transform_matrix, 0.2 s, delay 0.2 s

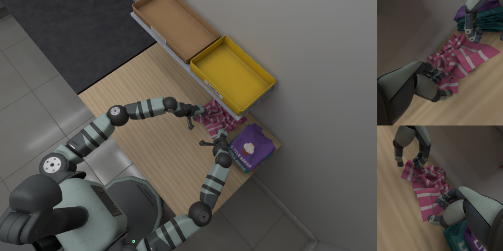R 691 -82 880, 0 16 -99, 94 33 5, 34, tips 13 17 104, 18 63 105, 3 63 105, -11 63 102. L 700 59 878, 3 -14 -99, -99 12 -4, 34, tips 12 -16 105, 17 -62 105, 3 -63 105, -10 -63 102. Base. Camera 331 -172 1963, 26 20 -95, 74 -67 6
right matrix: -0.339 0.941 0.002 0.691 0.929 0.334 0.158 -0.082 0.148 0.055 -0.987 0.880; gripper: 0.034; thumb: 0.013 0.017 0.104; index: 0.018 0.063 0.105; middle: 0.003 0.063 0.105; ring: -0.011 0.063 0.102
left matrix: -0.129 -0.991 0.027 0.700 -0.982 0.124 -0.142 0.059 0.137 -0.045 -0.990 0.878; gripper: 0.034; thumb: 0.012 -0.016 0.105; index: 0.017 -0.062 0.105; middle: 0.003 -0.063 0.105; ring: -0.010 -0.063 0.102
base: 0.000 0.000 0.000

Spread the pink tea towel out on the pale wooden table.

right matrix: -0.339 0.941 0.002 0.702 0.930 0.335 0.149 -0.078 0.140 0.052 -0.989 0.861; gripper: 0.032; index: 0.018 0.062 0.105; middle: 0.003 0.062 0.105; ring: -0.011 0.062 0.102
left matrix: 0.062 -0.997 0.051 0.712 -0.989 -0.068 -0.133 0.062 0.136 -0.042 -0.990 0.858; gripper: 0.032; thumb: 0.012 -0.017 0.105; middle: 0.003 -0.062 0.105; ring: -0.010 -0.062 0.102
